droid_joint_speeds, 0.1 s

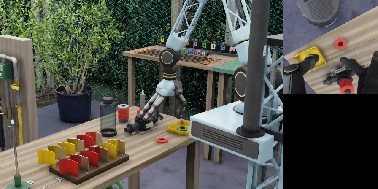R joints 24 25 27 135 -28 25 -42, 503 0 107, -1 0 -100, 37 93 -1, 64, tips 0 -48 174, 30 125 156, 0 39 170, -30 124 158. Torso joints 513. Camera -770 1302 745, 72 -64 -28, -66 -75 0

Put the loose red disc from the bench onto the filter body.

[-0.34, -0.03, -0.19, 0.06, 0.02, -0.11, 0.53, 0.61, 0.000, 0.006, 0.034, 0.000, 0.000, 0.000, 0.000, -0.051, -0.004, 0.000, 0.000, 0.000, 0.000]
